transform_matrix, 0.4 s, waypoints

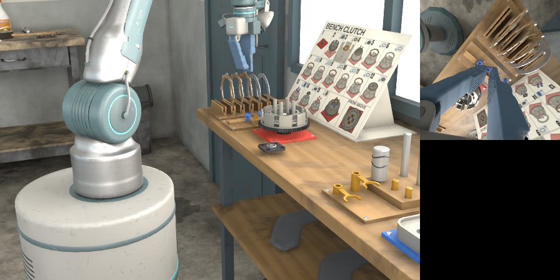R 549 234 151, 3 -1 -100, 96 29 2, 8. Base. Camera -291 -1059 437, 46 83 -31, 87 -49 -3
matrix: -0.292 0.956 0.026 0.549 0.956 0.292 -0.012 0.234 -0.019 0.021 -1.000 0.151; gripper: 0.008
base: 0.000 0.000 0.000

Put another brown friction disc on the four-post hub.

matrix: 0.198 0.980 0.006 0.543 0.980 -0.198 -0.015 0.328 -0.013 0.009 -1.000 0.143; gripper: 0.009
